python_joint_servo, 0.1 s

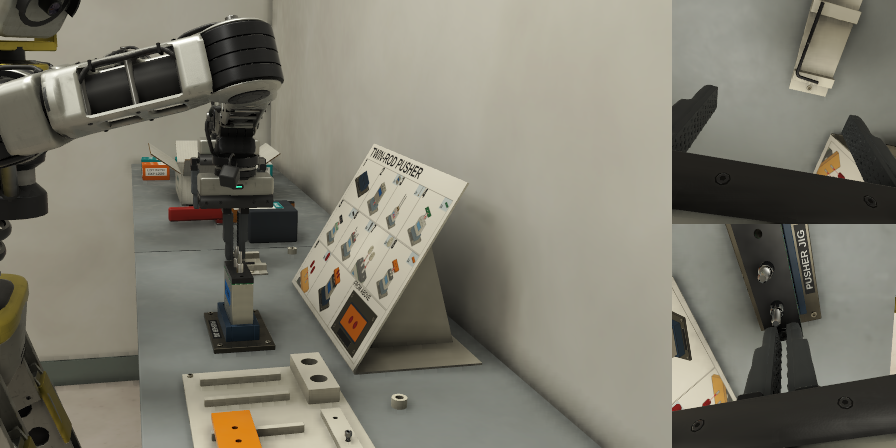R joints 108 20 -110 112 -79 71 -2, 356 -34 121, 0 0 -100, -100 1 0, 7. L joints 105 63 -105 118 -85 85 -36, 383 256 142, 0 0 -100, 100 0 0, 110. Torso joints 433. Base. Camera 193 -1206 436, 26 94 -22, 97 -26 3
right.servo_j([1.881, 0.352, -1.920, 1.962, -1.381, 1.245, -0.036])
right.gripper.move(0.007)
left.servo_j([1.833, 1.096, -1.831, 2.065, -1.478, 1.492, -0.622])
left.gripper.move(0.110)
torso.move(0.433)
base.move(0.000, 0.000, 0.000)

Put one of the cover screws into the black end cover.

right.gripper.move(0.017)
